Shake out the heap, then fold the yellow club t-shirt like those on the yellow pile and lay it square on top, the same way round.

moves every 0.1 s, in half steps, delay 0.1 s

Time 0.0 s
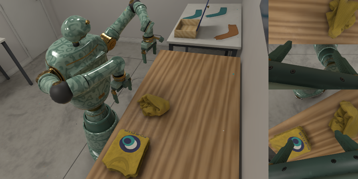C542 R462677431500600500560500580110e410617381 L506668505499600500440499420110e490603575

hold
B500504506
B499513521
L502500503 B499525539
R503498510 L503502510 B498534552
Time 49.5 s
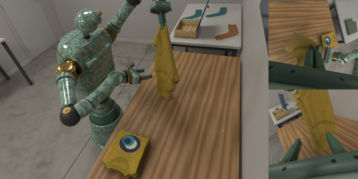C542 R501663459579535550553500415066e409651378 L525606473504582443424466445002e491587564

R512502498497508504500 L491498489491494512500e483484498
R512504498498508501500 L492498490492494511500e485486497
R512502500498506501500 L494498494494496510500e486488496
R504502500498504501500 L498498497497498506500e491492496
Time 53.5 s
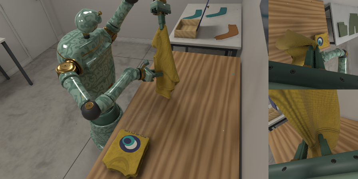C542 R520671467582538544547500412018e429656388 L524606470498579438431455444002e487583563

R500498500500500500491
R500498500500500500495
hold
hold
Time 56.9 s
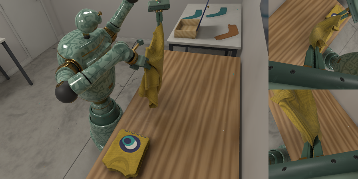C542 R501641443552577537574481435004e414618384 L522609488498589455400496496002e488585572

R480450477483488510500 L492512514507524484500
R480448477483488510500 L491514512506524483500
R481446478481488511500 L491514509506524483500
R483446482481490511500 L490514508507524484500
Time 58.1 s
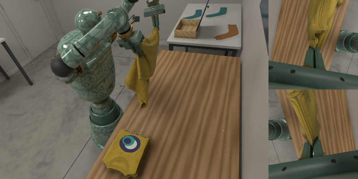C542 R492616433531593519588480457004e415596397 L518616492506593464409520537002e489586576

hold
hold
hold
hold
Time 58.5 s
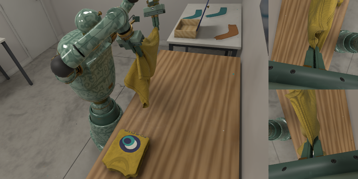C542 R492616433531593519588480457004e415596397 L518616493506593464409520537002e489586576

hold
hold
hold
hold
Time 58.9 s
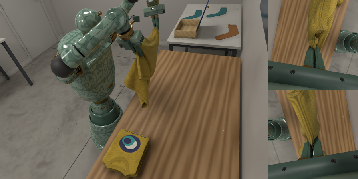C542 R492616433531593519588480457004e415596397 L518616492506593464409520537002e489586576

hold
hold
hold
hold
hold
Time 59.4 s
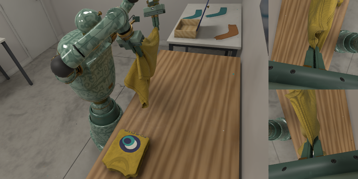C542 R492616433531593519588480457004e415596397 L518616492506593464409520537002e489586576

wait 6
R499504503502502499500 L500496500500498500500
R502510503505502497500 L502494499499496503500
R503518505506504494500 L503492501498492505500
R504526507508506493500 L504492500497488506500
R508536510512506493500 L506488499494484510500
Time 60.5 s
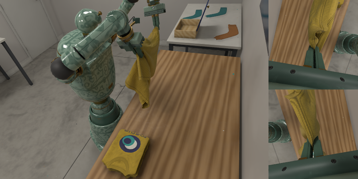C542 R493619434534592521586479454004e415600394 L519615492505593463407517532002e489586576

R510542513516508491500 L507484496493480513500
R511544515516510491500 L506486494494480515500
R511544516516510491500 L506486494494478515500
R512544518516510489500 L507486492493478513500
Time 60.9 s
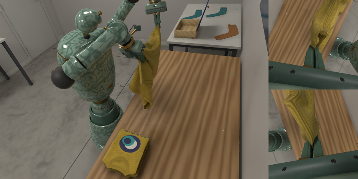C542 R495627436540587528582479447004e414606389 L520612491502592460403510520002e489586575

R513544520516510489500 L506486490493478513500
R513544520517508490500 L505486488494478515500
R514542522517510490500 L503486489494478515500
R515542523516510489500 L504488486494478515500
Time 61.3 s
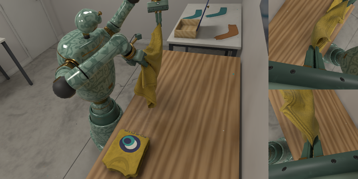C542 R498637440549580534576480439004e414615385 L522610489499590457400501503002e490586572

R515540523516510489500e495532487 L504488486492478514500
R515540523517510490500e496530489 L503490485492478514500
R515540523517510490500 L503490485494478515500
R516538525515512489500 L502492483494478515500
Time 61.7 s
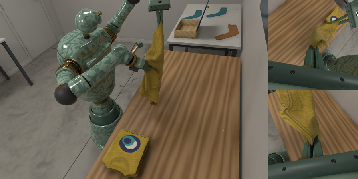C542 R502646445557572540570483431004e413622382 L523607486498588452401490487002e490587570

R516536525515512489500 L502492483493478513500
R516536528517510490500 L502492483492478514500
R518536529517510490500 L501492481492476514500
R518534529515510489500 L502494478494478515500
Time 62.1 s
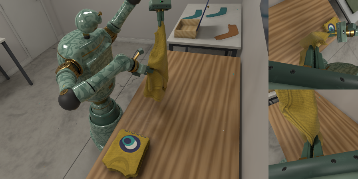C542 R506654451566562543563487423004e415629381 L524606482497585448406479472002e491587568

R518534529516510489500 L501494477494478515500
R517534530517510490500 L499496478493478516500
R519532530517512490500 L499498478492478514500
R520528532515512489500 L499498478493478513500
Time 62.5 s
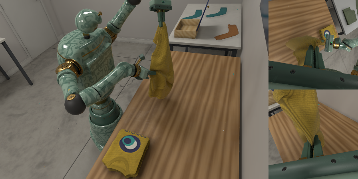C542 R510662457573552545556492418004e419637382 L524605477497583444415468458002e491587566

R518526531515510489500 L499498478493480513500
R515522526514508492500 L498500480495482512500e492492493
R512516521510506494500 L497500483496486509500e485486494
R509510516507506496500 L498500488497490506500e483482494
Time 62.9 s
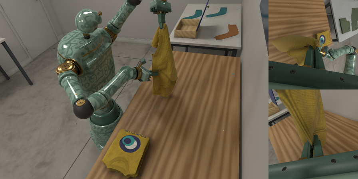C542 R514668463579542544550498413004e424648384 L524605472498580440426458447002e491587564

R506508510505504497500 L498500492497492504500e483484494
R503504505 Le487490498
R501500502502502499500 L500498500498498501500
hold
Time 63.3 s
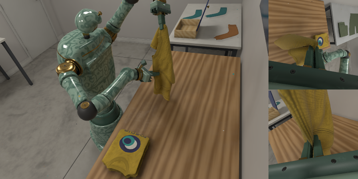C542 R516669465582538544547500412004e426653386 L524606470499579439431455444002e487584563

hold
hold
hold
R497500499500500500540
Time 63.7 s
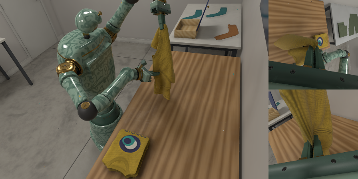C542 R516669465582538544547500412004e426653386 L524606470499579438431455444002e488584563

R498500501500500500540
R500500500500500500527
R500498500
hold
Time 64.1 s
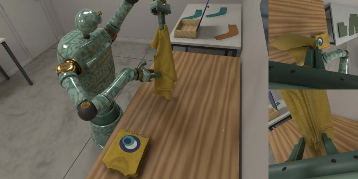C542 R516669465582538544547500412046e426653386 L524606470499579438431455444002e488584563

hold
hold
hold
hold
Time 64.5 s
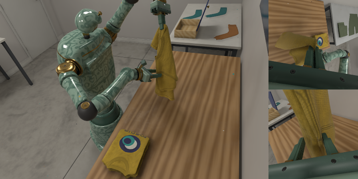C542 R516669465582538544547500412046e426653386 L524606470499579438431455444002e488584563

hold
hold
hold
hold
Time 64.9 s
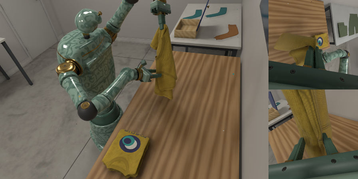C542 R516669465582538544547500412046e426653386 L524606470499579438431455444002e488584563

hold
hold
hold
hold
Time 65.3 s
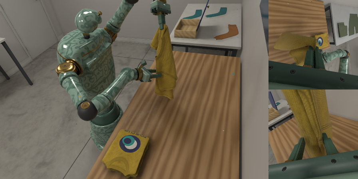C542 R516669465582538544547500412046e426653386 L524606470499579438431455444002e488584563

hold
hold
hold
hold
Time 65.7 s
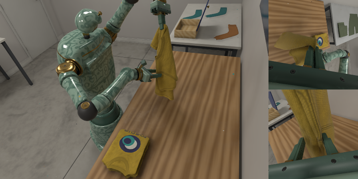C542 R516669465582538544547500412046e426653386 L524606470499579438431455444002e488584563

hold
hold
hold
hold
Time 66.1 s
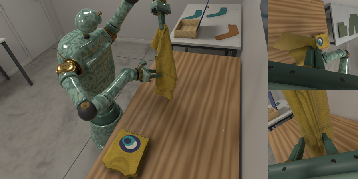C542 R516669465582538544547500412046e426653386 L524606470499579438431455444002e488584563

hold
hold
hold
hold
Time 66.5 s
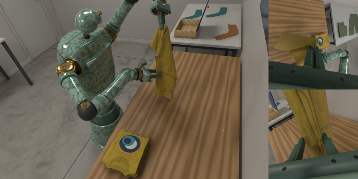C542 R516669465582538544547500412046e426653386 L524606470499579438431455444002e488584563

hold
hold
hold
hold
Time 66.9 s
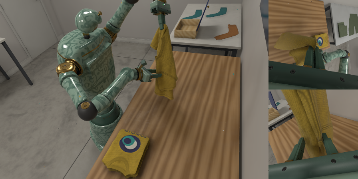C542 R516669465582538544547500412046e426653386 L524606470499579438431455444002e488584563

hold
hold
hold
R495500498503484496500e485490490
R491500496507470492500
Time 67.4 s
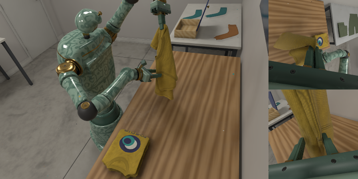C542 R516669466581537545548500412046e426653386 L524606471499579438431455444002e488584563

R492498493508466489500
R494498497509468491500
R497496499507474492495
R503494489505482493500
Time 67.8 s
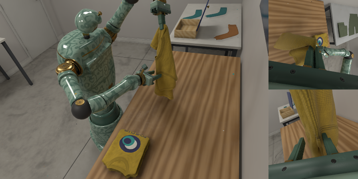C542 R514670465569529567570500428042e422640383 L524606470499579438431455444002e488584563

R505492484503488494491
R501496486501492497500
R501502493500496500490
R504500495
